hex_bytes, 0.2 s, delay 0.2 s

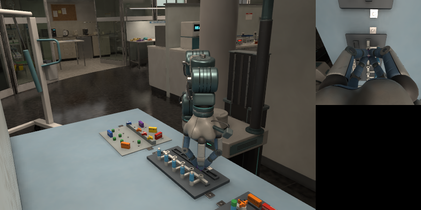R 123 421 680, 0 100 0, -98 0 21, 8, tips 0 -13 157, 14 0 157, 0 14 157, -13 0 157. Base. Camera 502, -1 32 95, 100 3 0

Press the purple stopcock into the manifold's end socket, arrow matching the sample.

8027F6855800800800FFF800800800800800800800800800800800800800800800
